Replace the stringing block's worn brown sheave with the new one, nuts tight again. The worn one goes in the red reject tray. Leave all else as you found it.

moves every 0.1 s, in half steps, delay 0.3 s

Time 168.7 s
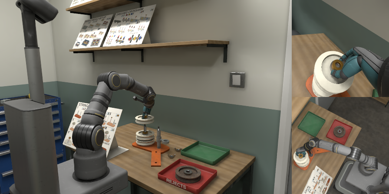C511 R497596596469594515540498591020t515515604i513559605m506538553e458529505

R501560498
R501562498
R501556498
R501548498
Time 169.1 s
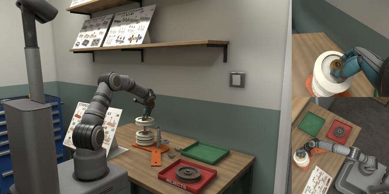C511 R497599597469594515540498591020t516515604i513559605m506538553e459530506

R501536498
R500528497t500519495
hold
hold
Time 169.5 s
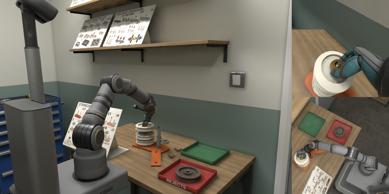C511 R497610597469594515540498591020t516515604i513559605m506538553e461533508

R501500498
hold
hold
R501500498t500510499i501490498
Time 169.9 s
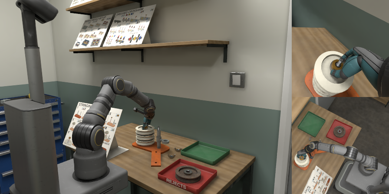C511 R497614597469594515540498591020t516515604i513559605m506538553e462534509

Rt500501500i500500501
Rt500499500i500501500
Rt500499500i500501500
Rt500498500i500502500
Rt500497500i500502500
Rt498492500i500510500m500499504
Rt497491500i500513499m500499506
Rt497491500i500513499m500499507
Rt497494500i500506500m500500505
Rt497496499i500499500m500500504
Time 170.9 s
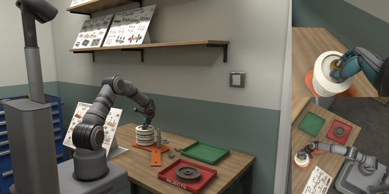C511 R497614597469594515540498591027t516511604i513564606m506537553e462534509

Rt497498499
Rt499503500i500497500
Rt500513500i500489500m500500499
Rt501520499i501483499m500500497
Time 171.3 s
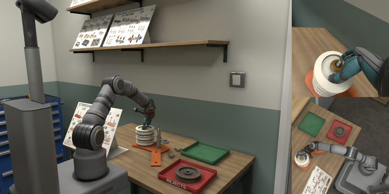C511 R497614597469594515540498591040t513503604i513575605m506536561e462534509

Rt500503500i500502500m500500501
R502494501t499496500
R500482500t498491500i499512500
R501462498t499492500i500505500
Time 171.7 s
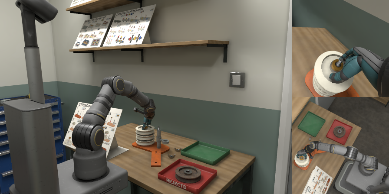C511 R497614596469594515540498591027t514510604i513564605m506536561e462534509

R501438498t500497500i500501500
R504424485498510499500t500500501
R510424466497524497500t500502500
R514438442494538495500
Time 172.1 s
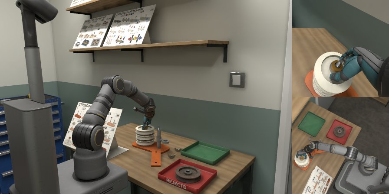C511 R497612597469594515540498591036t512506604i513573605m506536563e461533509

R521456421492544494500t500501500
R524474408489548494500
R525486401489550494500
R525496401489550494500
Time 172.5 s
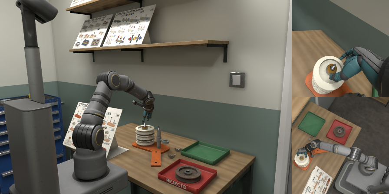C511 R498601593472595517549499587035t513507604i513573605m506536563e456528504

R525508401489550494500
R525522404489550494500
R524538408488550493500
R522552414488550493500
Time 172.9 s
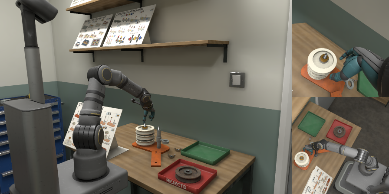C511 R502598579480596518569501572035t513507605i513573605m506536563e449521495

R520562423488550493500e439518535
R519570430488550493500e434532554
R518576437489550491500
R517578442489550491500
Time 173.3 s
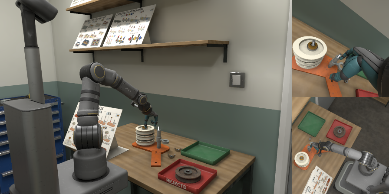C511 R505603565487598517586502552035t513507605i513573605m506536563e442518492

R516582443489550491500
R516578446491548492500
R515574450491544492500
R513562456492538494500
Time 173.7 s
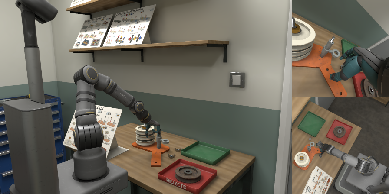C511 R508614555495599514596501528035t513507605i513573605m506536563e433524501

R511550465494530495500
R508534475495520496500
hold
hold
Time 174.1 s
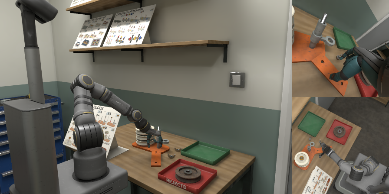C511 R510625547502600510600498504035t513507605i513573605m506536563e425535512

R501502498500502500500
hold
hold
R501500498
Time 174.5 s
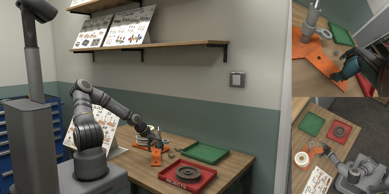C511 R511630544504600507600496495035t513507605i513573605m506536563e423540515

Rt500499500
Rt500496500i501505500m499501509
Rt500490500i503509501m498509527
Rt500487499i504515499m498533540
Rt500487499i504510499m499550533
Rt500491498i503507498m500545517
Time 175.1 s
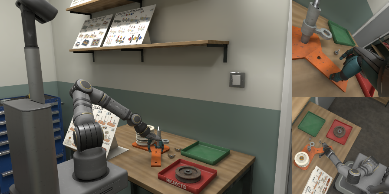C511 R511630544504600508600496495038t513505605i513575605m505536567e423540515

Rt500495499m500523504
Rm500511499
Ri500501500
Rt500502501i500498501m500500499
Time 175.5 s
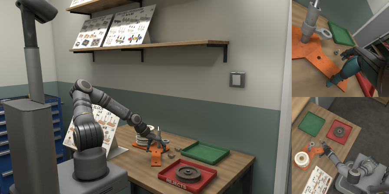C511 R511630544504600508600496495080t512490603i518587604m504583606e423540515

R502510501t500508501i500490501m500495500
R503522503t500510501i500492501
R503538503t500505501i500494500m500494500
R504548501500502500500i500498500m500495500
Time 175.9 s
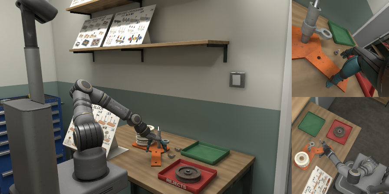C511 R511630544504600508600496495080t512490603i518588605m503588605e423540515

R503546500t500501500i500498500m500495500
R501540498
R501526498t500501499
R501514498t500499500i500499500
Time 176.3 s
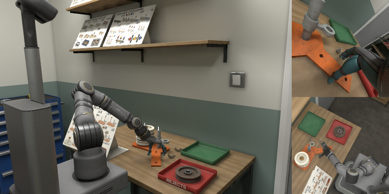C511 R511635544504600507600496495070t512497605i518580605m503581605e424542517

Rt500501500i500501500
Rt500502500i499500500
Ri500500501
Ri500499500
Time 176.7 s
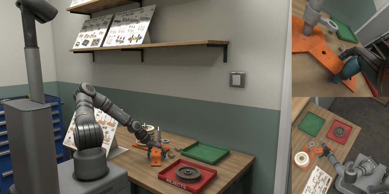C511 R511639544504600507600496494068t513498605i518578605m503579605e425545519

Rm500499500
R501500498t500504500i500497500m500495500
Ri500496500
Rt500504500i500495500m500495500
Rt500504500m500495500
Rt500504500i500496500m500495500
Rt500504500i500495500m500495500
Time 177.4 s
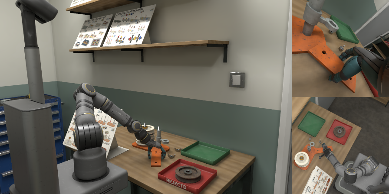C511 R511640544504600507600496494059t513503605i518575606m504574605e425545520

Rt500504500i500495500m500495500
Rt500499500i500495500m500498500
Rt500501500i500499500m500499500
Rt500508500i500496500m500497500
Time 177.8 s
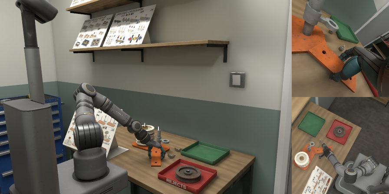C511 R511640544504600507600496494050t513507605i518570605m504569605e425545520

Rt501517499i500491499m500495499
Rt501521497i500488498m500493498
hold
Rt501520497i500487498m500492498
Rm500492499
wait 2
R502490501
R502478501500498500500
R502460501499494502500
R502442501499488502500
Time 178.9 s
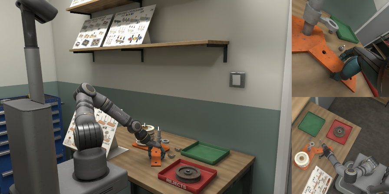C511 R511640544504600507600496494047t513509605i518568605m503568605e426545520

R502418504499480502500
R501402508497472500500
R499384517497462500500
R498372524496456499500
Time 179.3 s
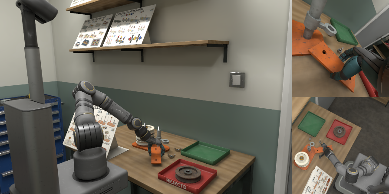C511 R511634545503600507600497498047t513509605i518568605m503568605e425542518

R498366537496452499500
R497366547496452499500
R495378569496452499500
R493396590496450499500
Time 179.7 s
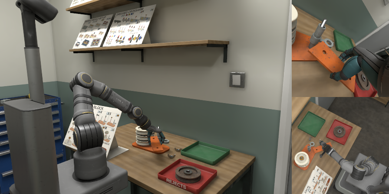C511 R511620547502600506599497514047t513509605i518568605m503568605e426531508

R491428612496450499500
R489456626497450500500
R486480629497452500500
R487496625497456500500
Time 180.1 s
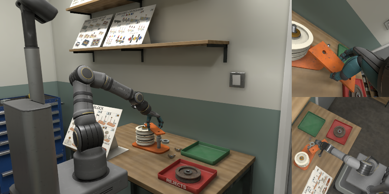C511 R510600558502600504591497542047t513509605i518568605m503568605e430523498

R489508608497462500500
R490518588499468502500
R494526557502478501500
R497526532502486501500
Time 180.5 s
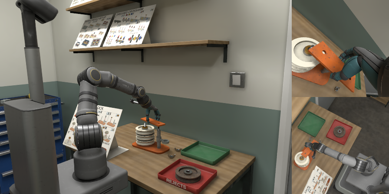C511 R508597577501600501578498563047t513509605i518568605m503568605e437525503

R500520513
hold
R500502500
hold
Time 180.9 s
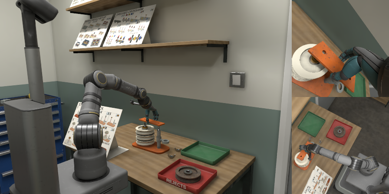C511 R507600586501600501570499572047t513509605i518568605m503568605e442529508

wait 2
R501500498499500494500
R501502498499500492500
R501504498
hold
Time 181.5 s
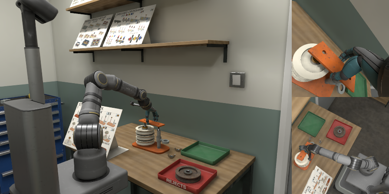C511 R506602587501600501569499572047t513509605i518568605m503568605e442529509

hold
hold
hold
R500498497500502500500
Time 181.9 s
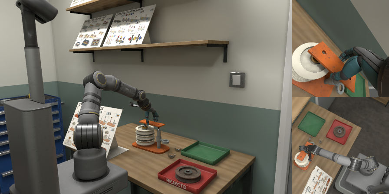C511 R507603587504600500569497572047t513509605i518568605m503568605e441530509

hold
R500500500
R501502498
R503502500
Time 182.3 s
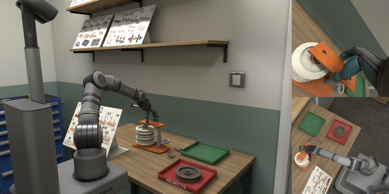C511 R507603587504600500569497572047t513509605i518568605m503568605e441530509

R503502500
R501500498
R498500496
R498500496t502520497i499488498
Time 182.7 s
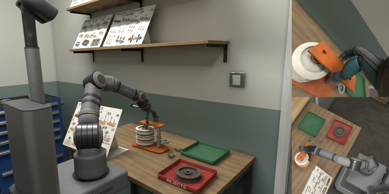C511 R506604587504600500570497572047t513509605i518568605m503568605e441530510

R500500497
hold
hold
hold
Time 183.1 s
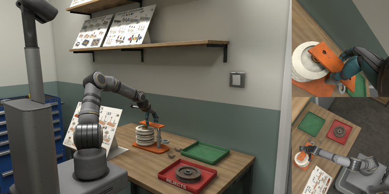C511 R506604587504600500570497572047t513509605i518568605m503568605e441530510

hold
R501502498
R501508498
R501518498
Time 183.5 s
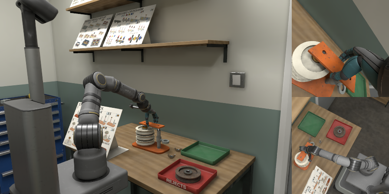C511 R506605587504600500570497572047t513509605i518568605m503568605e441530510

R501522498
R501520498
R501516498
hold
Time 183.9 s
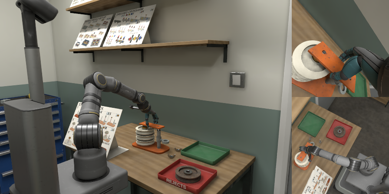C511 R506606587504600500570497572047t513509605i518568605m503568605e441531511

hold
hold
R501498498
hold
